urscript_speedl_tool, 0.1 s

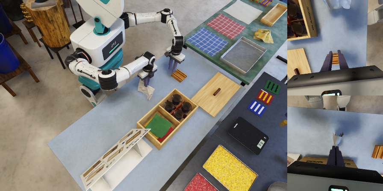R 57 1059 772, 0 100 0, 75 0 66, 3. L 244 1053 915, 0 100 0, -72 1 70, 22. Base. Camera 1211, 3 84 54, 100 -4 0

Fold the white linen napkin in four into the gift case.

speedl(in_tool([-0.016, -0.017, -0.107, 0.02, 0.01, 0.11]), a=5) # right
rq_move(255) # right
speedl(in_tool([0.000, 0.000, 0.000, 0.00, 0.00, 0.00]), a=5) # left
rq_move(211) # left
set_base([0.000, 0.000, 0.00])
